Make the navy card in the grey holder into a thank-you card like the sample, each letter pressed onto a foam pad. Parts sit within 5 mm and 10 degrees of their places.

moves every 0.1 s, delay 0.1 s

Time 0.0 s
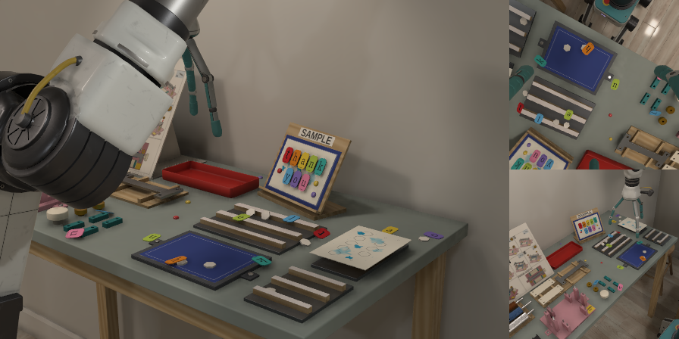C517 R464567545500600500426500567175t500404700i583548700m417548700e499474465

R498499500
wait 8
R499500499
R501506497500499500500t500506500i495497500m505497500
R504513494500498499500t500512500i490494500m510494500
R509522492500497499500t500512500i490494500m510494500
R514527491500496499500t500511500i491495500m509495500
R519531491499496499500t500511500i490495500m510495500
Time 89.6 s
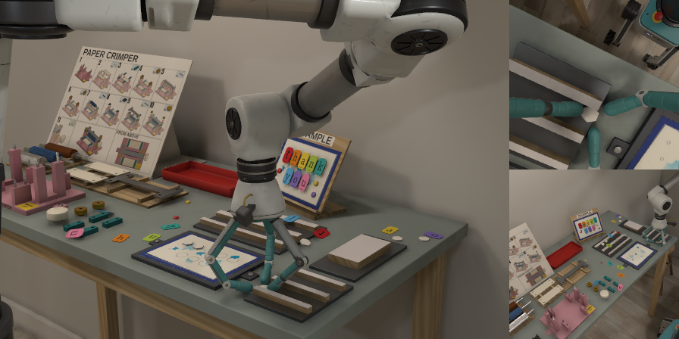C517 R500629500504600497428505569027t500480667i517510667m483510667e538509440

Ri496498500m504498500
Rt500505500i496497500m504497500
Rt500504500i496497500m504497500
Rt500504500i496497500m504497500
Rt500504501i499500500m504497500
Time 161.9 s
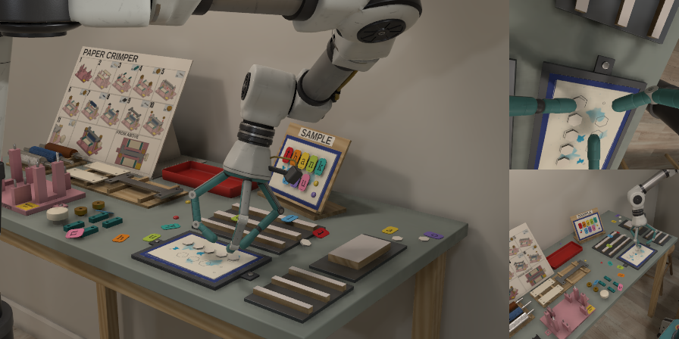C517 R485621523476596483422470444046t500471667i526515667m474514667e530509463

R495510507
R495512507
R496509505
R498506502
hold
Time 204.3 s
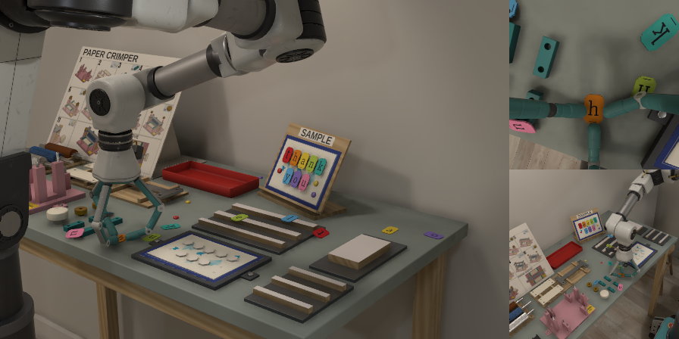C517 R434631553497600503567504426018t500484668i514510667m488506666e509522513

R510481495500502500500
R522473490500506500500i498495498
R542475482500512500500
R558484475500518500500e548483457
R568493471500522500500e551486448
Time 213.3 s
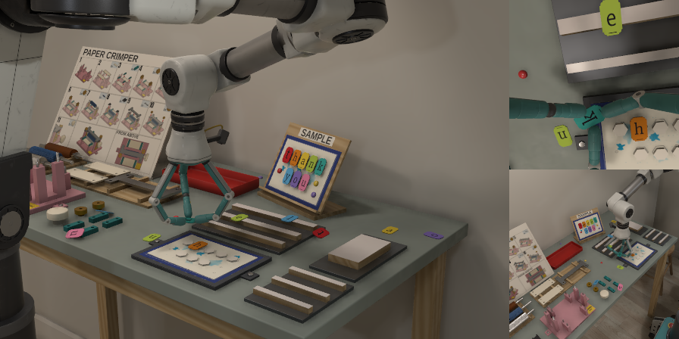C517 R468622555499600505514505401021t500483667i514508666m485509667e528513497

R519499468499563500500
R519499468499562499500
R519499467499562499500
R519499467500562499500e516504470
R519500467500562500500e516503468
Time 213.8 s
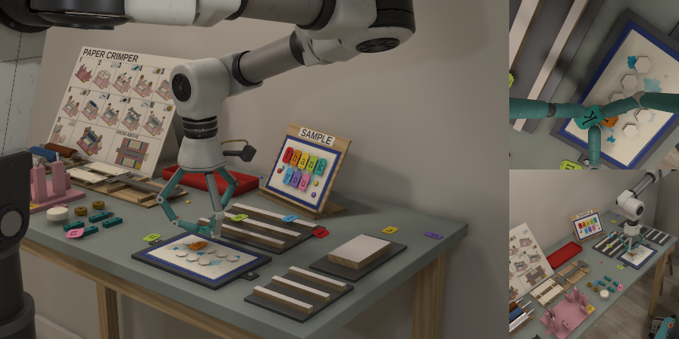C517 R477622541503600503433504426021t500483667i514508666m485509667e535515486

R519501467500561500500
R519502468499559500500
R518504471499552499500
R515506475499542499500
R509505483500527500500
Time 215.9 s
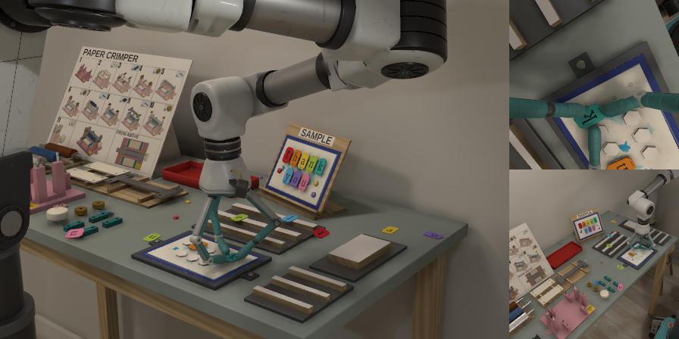C517 R487628526505600499401505515024t500481667i516509666m484510667e542521469

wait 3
R499497499
R499495499t500502500i498499500m502499500
R500494500t500508500i493496500m507496500
R501495501t500505500i498499500m503498500
R502497502t500502499i496498499m503498499
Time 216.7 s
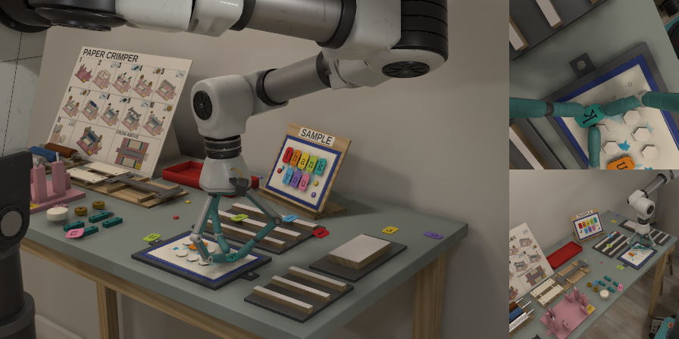C517 R487627526505600499401505515022t500483667i515509667m485509667e542520469

R502499503t500501500i498499500m501499500
R501501502t500504501i496498501m504498501
R500502501i496498501
R499503500t500504500i497498500m504498500
R499504500t500502499i497498498m503498498
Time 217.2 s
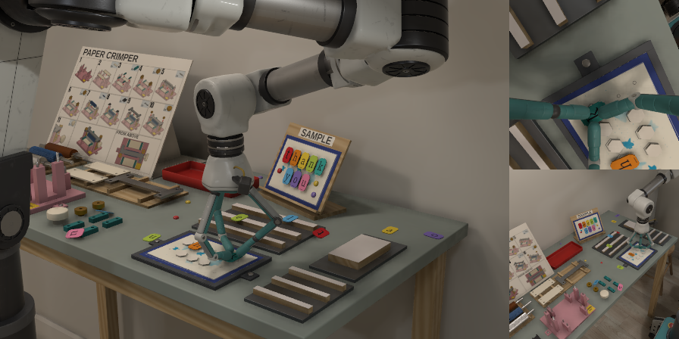C517 R488627526505600499401505515010t500489668i510506668m490506668e542520469

R499505500t500502500i499499500m502499500e500500500
R499504499t500502499i498499499m502499499
Ri497498499m502499499
Rt500502500
Rt500501500
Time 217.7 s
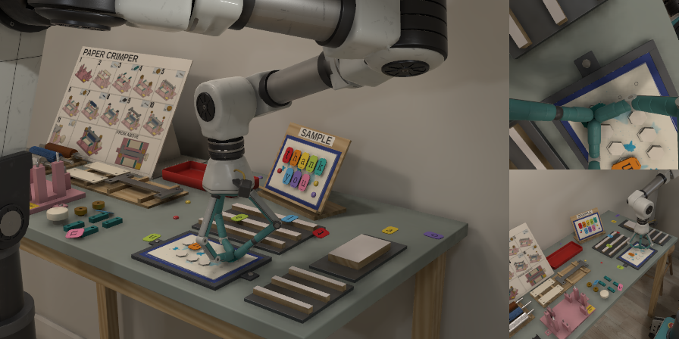C517 R488628526505600499401505515002t500492666i506504666m493504666e542520469

Rm501499500
hold
Rt500500501i500500501
R498499500
R498493500m500500501
R505487503500493500500t500498501i501501501m499501501
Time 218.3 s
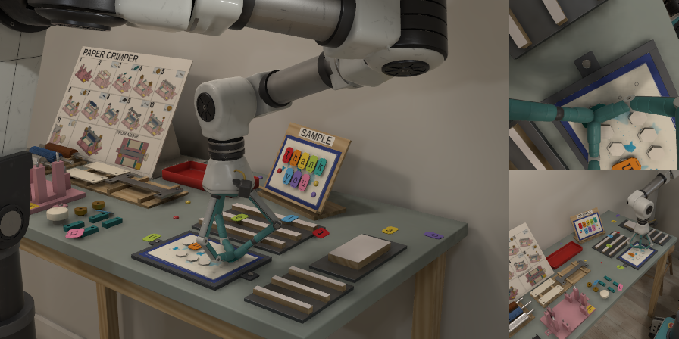C517 R488628526505600499401505515001t500493666i505503666m494503666e542520469

R518481509500480500500t500493501i506504501m494504501
R533481516500464500500t500487501i512507501m489506501
R544487522500449500500t500488501i512507501m489506501e507481487
R550493526500439500500
R553497527500434500500m497502500
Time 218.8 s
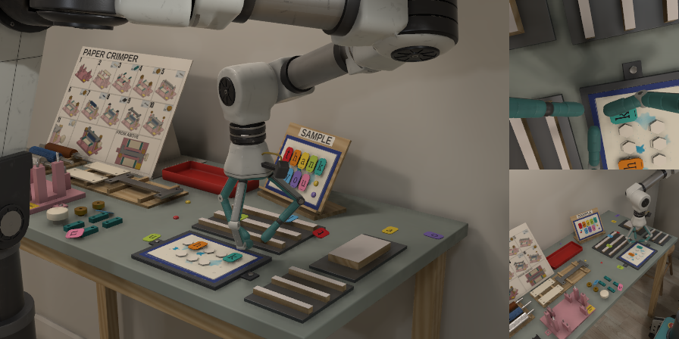C517 R499622532504600501403504474028t500479667i517510668m483510668e544515466

R553498528500433500500t500499500
R553498528501433500500
R553498527501434499500
R553498527501434499500e499501503
R553498527501434499500e498502506
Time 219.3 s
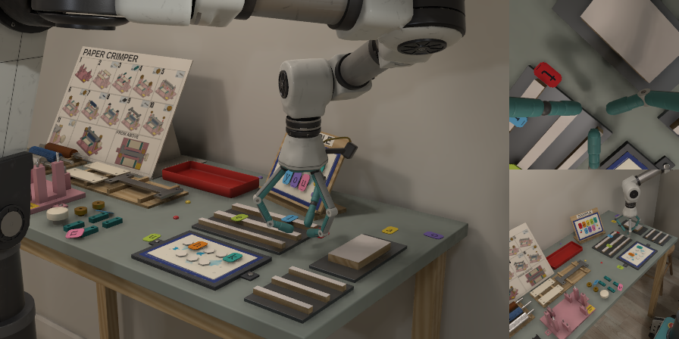C517 R521622544501600504463504407032t500477668i519511668m481511668e545512464

R553498528501434500500
R553499528501434500500
R553499527501435500500
R552499526501436499500
R551499527501437499500
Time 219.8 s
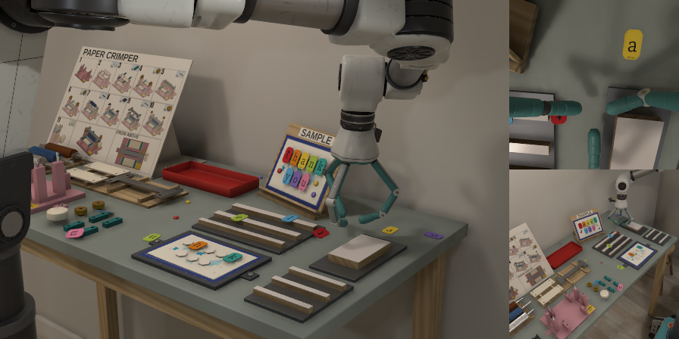C517 R543622555497600503551505414032t500477668i519511668m481511668e543515469

R550500526501438499500
R544502523501443499500
R535503518501452499500
R521502511500468499500
R510500505500483499500
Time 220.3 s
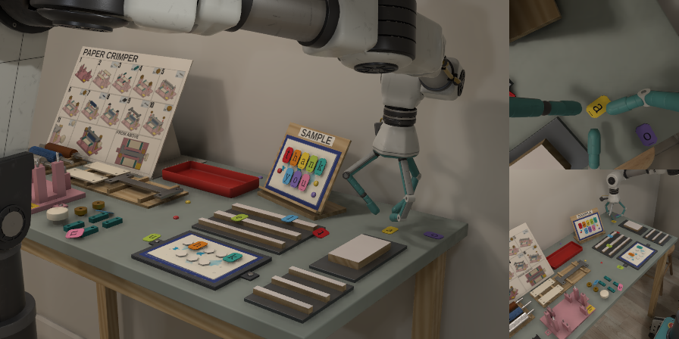C517 R562623565495600501597505476032t500477668i519511668m481511668e535521483

R503499501500493499500
R500499499
hold
hold
R498506499
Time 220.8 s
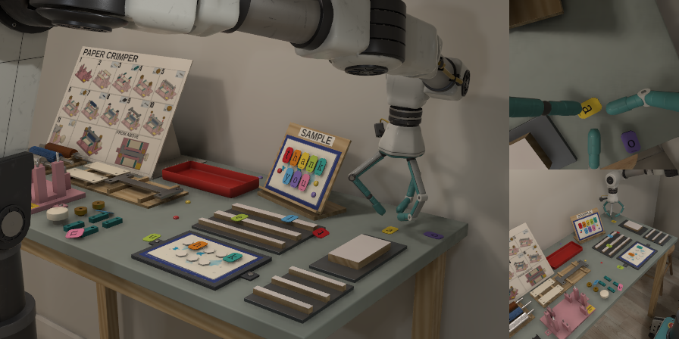C517 R564623566495600501599505486032t500477668i519511668m481511668e533523487

R498514499
R498518499500501500500
R498516499
R498511499
R498507499
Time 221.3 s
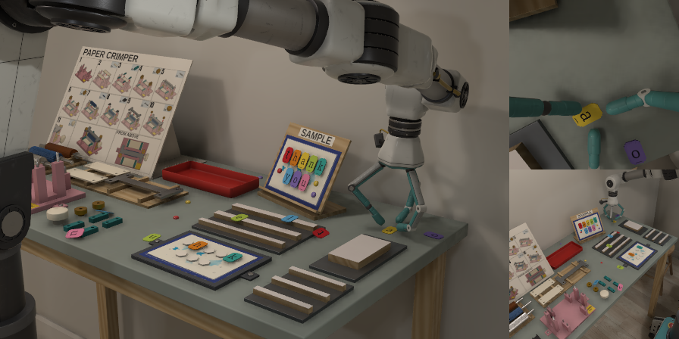C517 R564629566495600500599505485032t500477668i519511668m481511668e531526488

R498503499
hold
Ri501500500
Rt500505500i496497500m504498500
hold
Rt500505500m504498500
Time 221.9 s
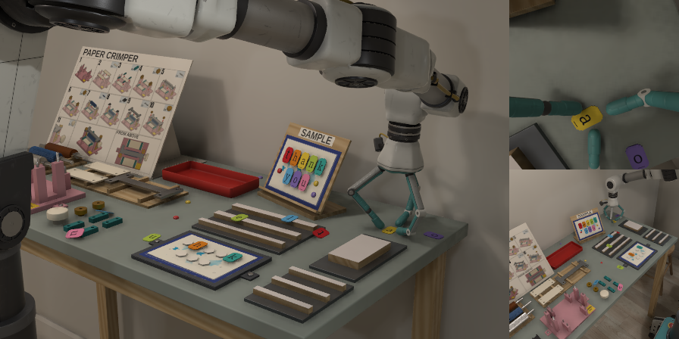C517 R564631566495600501599505485030t500479668i518511667m482511667e530527489

Rt500501500i500500501m500499500
Rt500503499i497498499m503498499
hold
hold
Rt500503499i498499499m503497499
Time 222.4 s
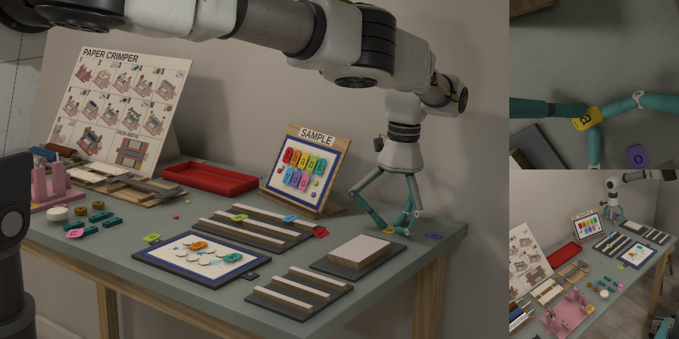C517 R563631566495600501599505485020t500483667i513507666m485509667e530527489

hold
hold
R499495499
R497490499
R488481496
R474473492
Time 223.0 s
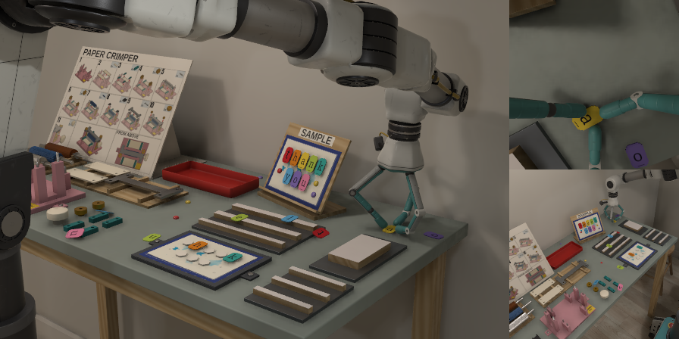C517 R563630566495600500599505485019t500483667i512507666m486509667e531527488

R456475485
R440483479e522477465
R429491475
R424495474
R422498473
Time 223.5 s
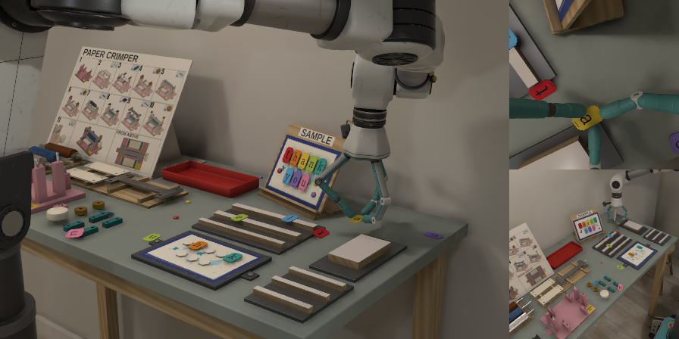C517 R544623559496600501599504485019t500483667i512507666m486509667e540518476

R422499474
R422499474m502496498
R422498474500501501500
R422498474
R423499474
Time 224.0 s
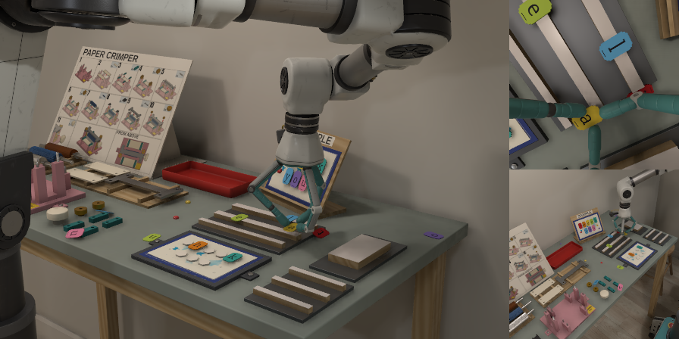C517 R512622548496600501599504485019t500483667i512507666m485509667e542515470

R424500474e495500513
R427502475
R437504479
R450506483m502496498
R468506489i500500501
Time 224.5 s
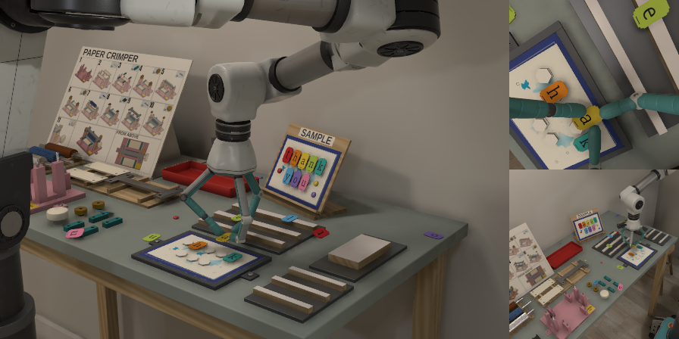C517 R484623539496600501599504484019t500483667i512507666m485509667e540515475

hold
Ri500500499
hold
hold
hold
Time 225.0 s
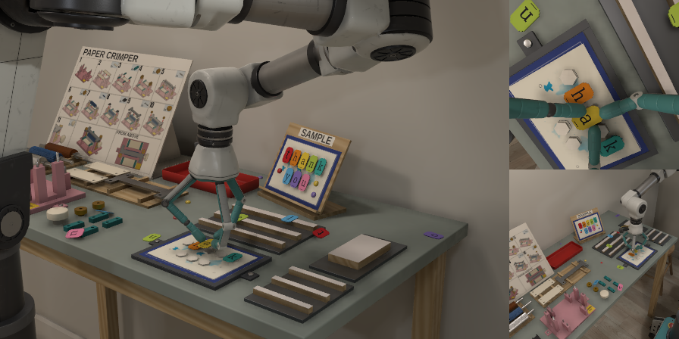C517 R478625536495600501599505484019t500483667i512507665m485509667e539516478

R499501500
R500504500500499499500
R500505500
R499505500
R499503500
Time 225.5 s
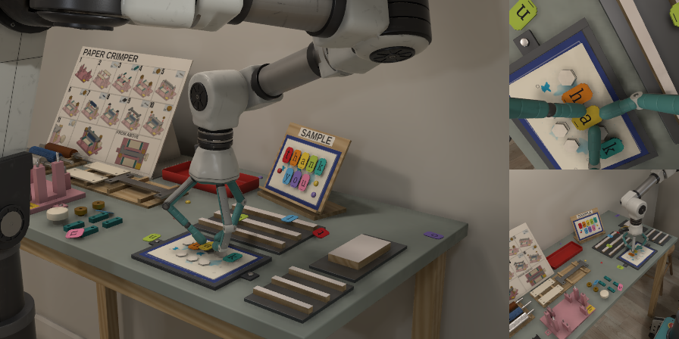C517 R479626537496600501599504485019t500483667i512507665m485509667e539517479

Rt500502499m502497499
Rt500501500m501499500
Rt500499500m499500500
Rt500498500i501501500m499501500
Rt500497500i502501500m498501500
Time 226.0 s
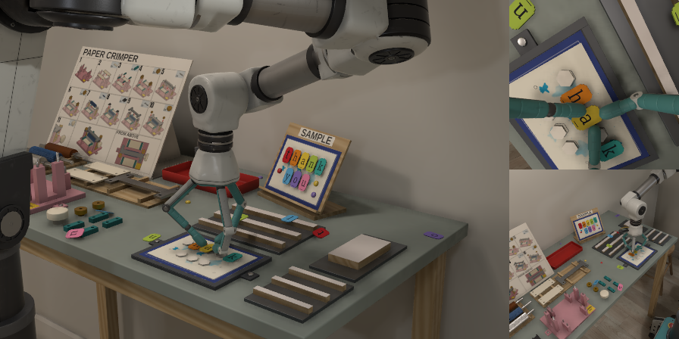C517 R479627537496600501599504485019t500483668i512507665m485509667e538518479

Rt500497500i505503501m498501500
hold
Ri504502502
Rm499500500
hold
hold
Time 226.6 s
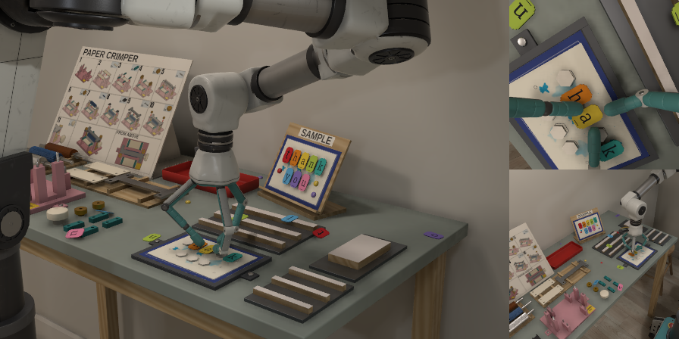C517 R479627537496600501599504485028t500479668i518510667m482510667e538518479

R498497499
R498495499t500503500i498499500m502499500
R497495498t500509500i493496500m507496500
R496497497t500502500i499500500m501500500
R495499496t500503498i496498498m504498498
R495500495t500503500i498499500m502499500
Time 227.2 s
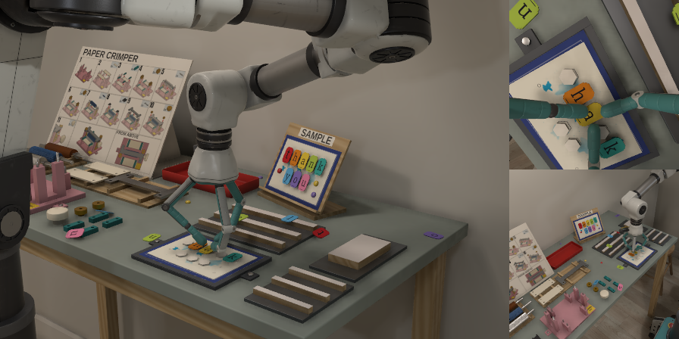C517 R478626536496600501599504485020t500484668i514508667m486508667e539517479

R496501496i496498501m504498501
R497503498t500504501i497498501m503498501
R499504499t500503500i496498500m504498500
R499505500t500503498i497498498m503498498
R499504500t500501500i499499500m501499500
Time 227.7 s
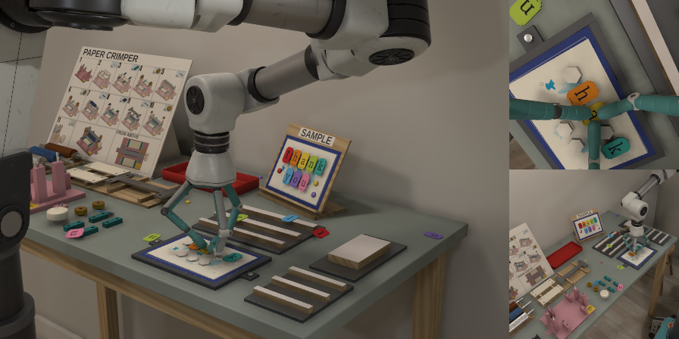C517 R477627535496600501599504485007t500490667i509505667m491505667e538518479

R499504500t500501499i499499499m502499499
R499503499t500502500i498499499m502499499
hold
Rm501499500
Ri499499500
hold
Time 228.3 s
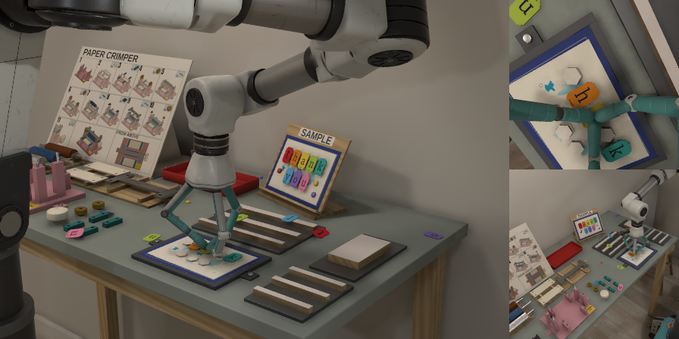C517 R477628535496600501599504485001t500493665i506504665m494504665e538518479

hold
R500496499m501499500
R502489500499501500500
R514483502500506500500t500497501i503502501m497502501
R529480506500513500500t500490501i509505501m491505501
R549484509500522500500t500486502i512507502m487507502
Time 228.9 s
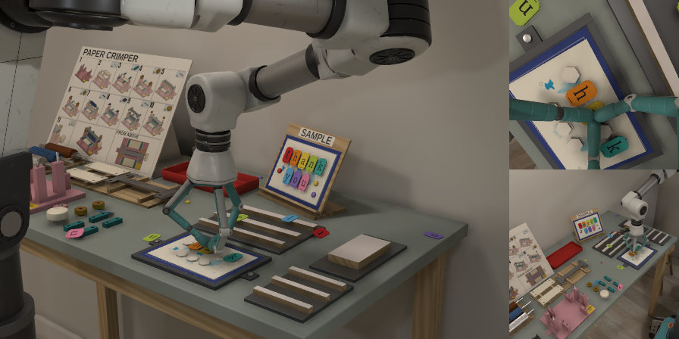C517 R478626535496600501599504484002t500493666i506504666m494503666e539517478

R564490513500530500500t500489501i510506501m490506501
R574495515500535500500e512494468
R578497515500536500500t500498500e509497473
R579498515500537500500e507497478
R578498515500537500500
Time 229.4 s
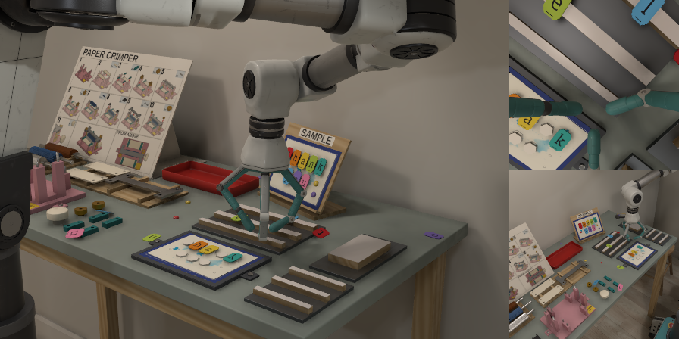C517 R503622541496600502584505447031t500478668i519511667m481511667e544514466

R578498516501537499500
R578498516501536499500
R578499516501536499500
R578499515500536499500
R578498516500536499500
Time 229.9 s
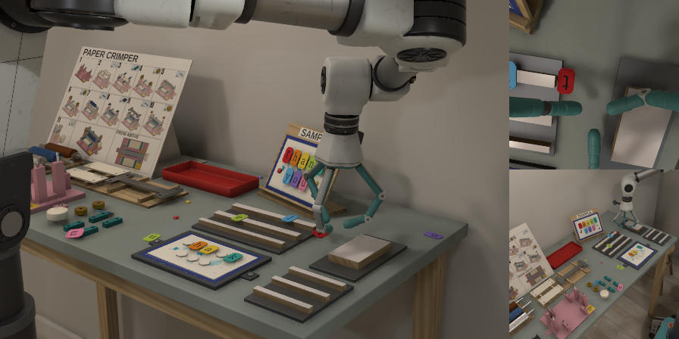C517 R536622547497600504546505412032t500478668i519511667m481511667e545515462

R578498515500535499500
R577498515501535499500
R573499514501534499500
R563502512501531499500
R551503510500527498500
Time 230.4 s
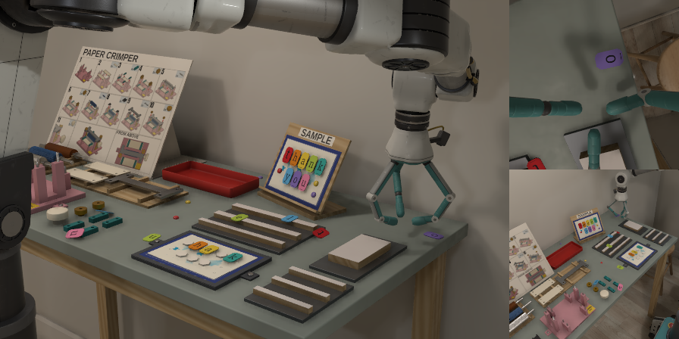C517 R569622554499600504498504400032t500478668i519511667m481511667e541519471

R532502506500518498500
hold
R504499500
hold
hold
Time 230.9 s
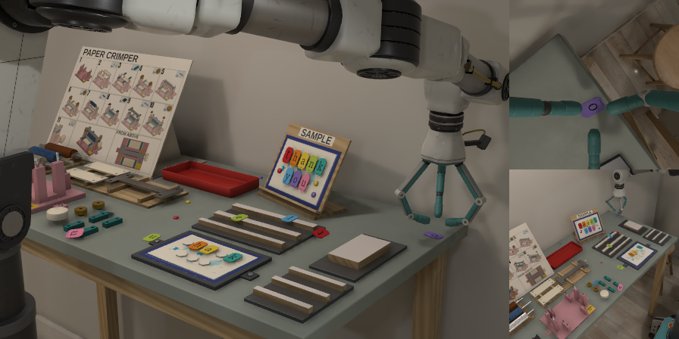C517 R583623557501600504474505404032t500478668i519511667m481511667e536523481

hold
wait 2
R497497499
hold
R497497498
hold
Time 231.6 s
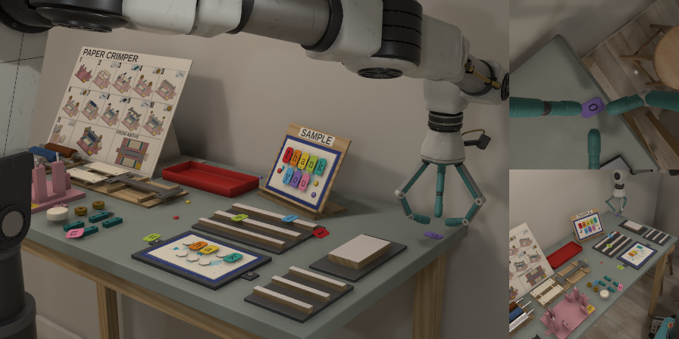C517 R583623557502600505474505404032t500478668i519511667m481511667e537523480

hold
hold
R498506499500501500500
R498515499500502500500
R497519499
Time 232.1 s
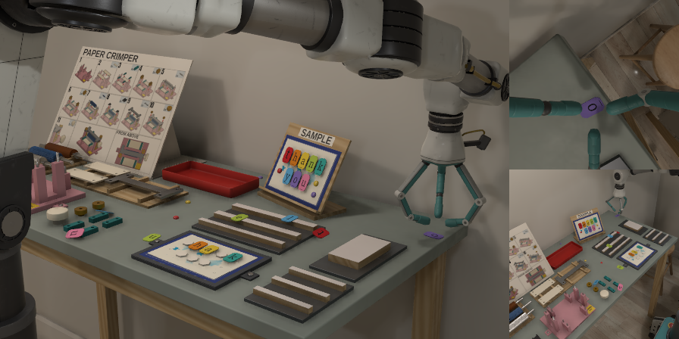C517 R583624557502600505473505404032t500478668i519511667m481511667e537523480

R497517500
R497511499500501500500
R498507499
hold
hold
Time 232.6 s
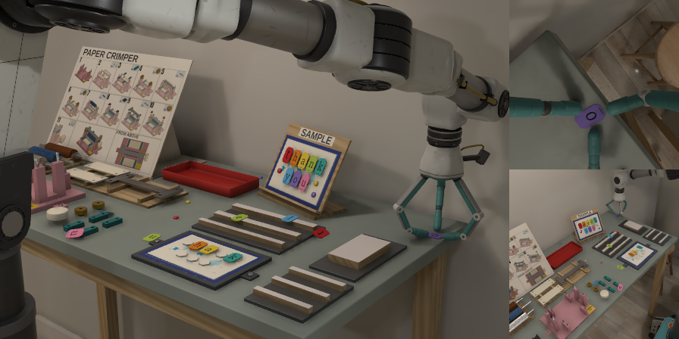C517 R582630557501600504471505404032t500478668i519511667m481511667e534527483

hold
Rt500503500i498499500m502499500
Rt500505500i496498500m504498500
Rt500505500
Rt500505500i496498500m504498500
Rt500501500i500499500m500499500
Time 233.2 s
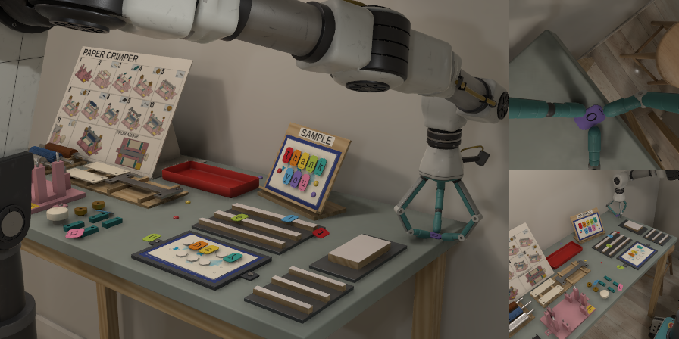C517 R582631557501600504471505404023t500483667i516509667m484509667e534528483

Rt500503499i497498499m503498499
Rm503497498
Rm504497498
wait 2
R498495499
R496490498
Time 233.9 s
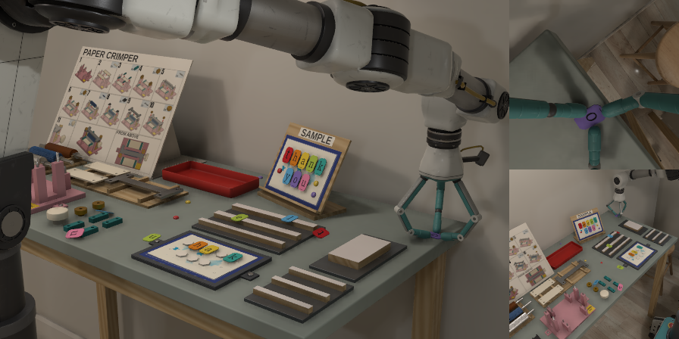C517 R582631557501600504471505404021t500484668i514508667m485509667e534528483

R485479496500504500500
R469472491500510500500
R447474485500518500500
R429482480500525500500e522472456
R417491477500529500500e517477464
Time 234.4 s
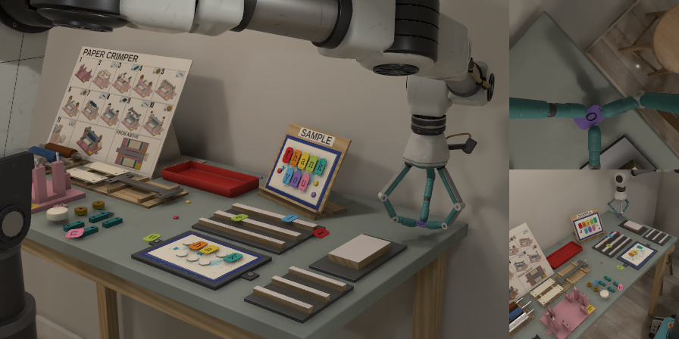C517 R572623554502600504460505409021t500484668i514508667m485509667e540520474

R412496477500532501500e511482473
R410499476500532501500t500503498
R411499476500532501500
R411499476500532501500
R412498476499532501500
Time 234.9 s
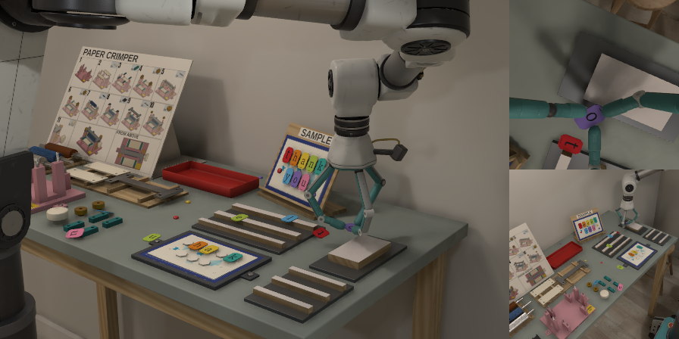C517 R538622545505600504425506434021t500484667i514508667m485509667e545512462

R412498476499532501500
R412498476499531501500e496503514
R412499476500531501500e494503520
R412499477500530501500
R413500477500530501500
